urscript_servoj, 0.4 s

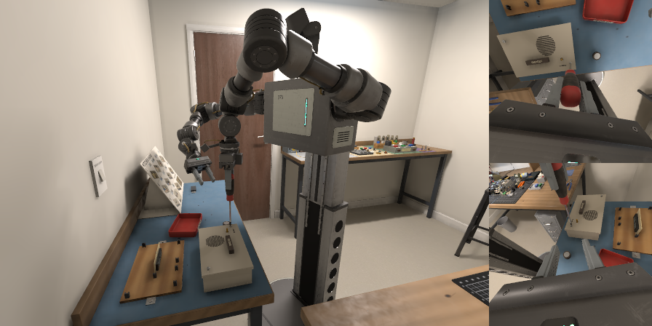R joints 76 60 -104 113 -26 23 -130, 425 -181 201, -6 84 -54, 100 7 -1, 44. L joints 113 -5 -119 111 -53 10 -16, 413 -5 239, 1 -1 -100, -65 -76 0, 29. Torso joints 887. Base. Camera 762 638 518, -52 -81 -27, -84 54 0
servoj([1.3297, 1.0400, -1.8217, 1.9759, -0.4517, 0.4081, -2.2636]) # right
rq_move(152) # right
servoj([1.9731, -0.0952, -2.0726, 1.9375, -0.9309, 0.1785, -0.2842]) # left
rq_move(189) # left
set_torso([0.887])
set_base([0.000, 0.000, 0.0000])

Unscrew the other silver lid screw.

servoj([1.3304, 1.0411, -1.8213, 1.9770, -0.4521, 0.4082, -2.2634]) # right
servoj([2.0342, -0.1236, -2.1552, 1.9438, -0.8088, 0.2130, -1.2837]) # left
rq_move(255) # left
set_base([0.000, 0.000, 0.0003])
